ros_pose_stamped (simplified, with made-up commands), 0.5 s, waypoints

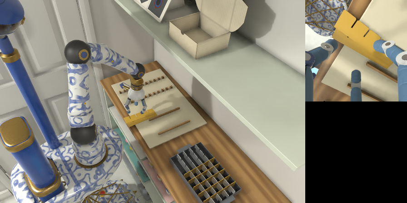R 382 97 103, -9 2 -100, 99 -12 -10, 64, tips 0 -41 152, 34 20 151, -34 20 151. Base. Camera -97 -723 1126, 41 57 -72, 80 -60 -1
pose: {position: {x: 0.3816, y: 0.0970, z: 0.1027}, orientation: {x: -0.748, y: -0.662, z: 0.029, w: 0.038}}
gripper: {position: 0.0637}
thumb: {thumb_x: 0.0000, thumb_y: -0.0410, thumb_z: 0.1516}
index: {index_x: 0.0339, index_y: 0.0197, index_z: 0.1511}
middle: {middle_x: -0.0340, middle_y: 0.0196, middle_z: 0.1512}
base: {forward: 0.0000, left: 0.0000, turn_left: 0.000}

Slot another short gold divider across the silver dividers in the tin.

gripper: {position: 0.1421}
thumb: {thumb_x: 0.0000, thumb_y: -0.0834, thumb_z: 0.1462}
index: {index_x: 0.0706, index_y: 0.0406, index_z: 0.1468}
middle: {middle_x: -0.0706, middle_y: 0.0405, middle_z: 0.1469}
base: {forward: 0.0000, left: -0.0001, turn_left: 0.000}
